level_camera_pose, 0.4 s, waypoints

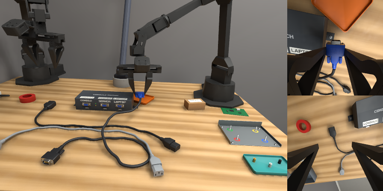R -332 139 618, -4 100 3, 97 4 -24, 66. L -8 242 638, 1 100 -5, 100 0 8, 33. Camera 310, 1 37 93, 100 -3 0
R417535405496600503597504476066 L498561409501600495600500508033

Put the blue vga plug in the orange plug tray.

L497564427501600493600500509023
